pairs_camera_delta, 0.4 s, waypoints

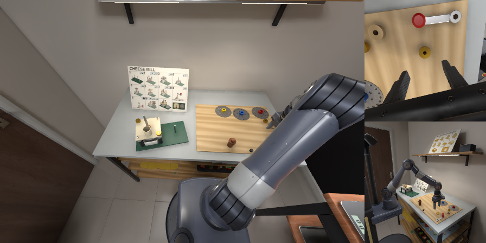R 525 64 707, 0 62 78, 12 78 -62, 64. Base. Camera 680, 0 -62 -78

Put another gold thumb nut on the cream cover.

position x=+20 y=+13 z=+19 rotation rx=+0.5 ry=-1.2 rz=-2.2 | base forward=+0 left=+0 turn_left=+0.0
